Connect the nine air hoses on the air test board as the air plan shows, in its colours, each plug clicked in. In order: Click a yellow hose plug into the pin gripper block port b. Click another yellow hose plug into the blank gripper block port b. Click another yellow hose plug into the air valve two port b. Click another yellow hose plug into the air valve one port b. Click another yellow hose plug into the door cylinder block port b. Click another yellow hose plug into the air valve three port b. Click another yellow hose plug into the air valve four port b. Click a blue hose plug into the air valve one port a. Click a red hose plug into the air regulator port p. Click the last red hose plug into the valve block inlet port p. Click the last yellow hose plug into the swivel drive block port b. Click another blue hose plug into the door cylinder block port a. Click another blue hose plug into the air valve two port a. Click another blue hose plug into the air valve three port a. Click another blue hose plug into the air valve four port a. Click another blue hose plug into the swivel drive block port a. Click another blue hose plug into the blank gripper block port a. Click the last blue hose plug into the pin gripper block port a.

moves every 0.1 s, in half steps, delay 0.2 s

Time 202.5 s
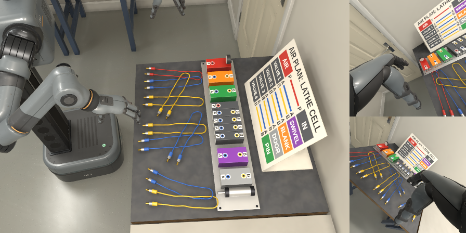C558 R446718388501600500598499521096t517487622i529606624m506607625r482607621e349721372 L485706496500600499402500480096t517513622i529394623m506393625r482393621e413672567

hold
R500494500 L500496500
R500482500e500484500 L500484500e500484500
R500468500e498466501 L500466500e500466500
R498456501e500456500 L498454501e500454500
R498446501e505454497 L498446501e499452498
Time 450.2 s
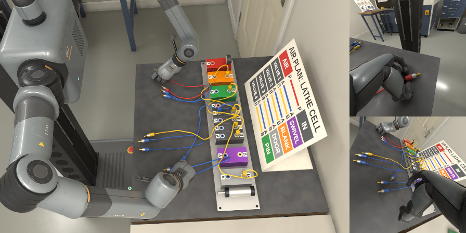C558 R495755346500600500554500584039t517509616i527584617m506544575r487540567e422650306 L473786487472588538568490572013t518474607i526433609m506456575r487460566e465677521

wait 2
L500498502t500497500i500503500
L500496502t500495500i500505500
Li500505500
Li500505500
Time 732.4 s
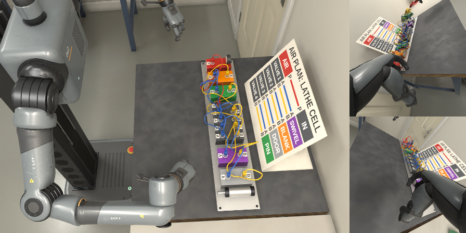C558 R495755346500600500554500584039t517508615i527584617m506544575r487540566e399716318 L489756521500600500440500580039t517492616i527416617m506456575r487460567e390690554

done
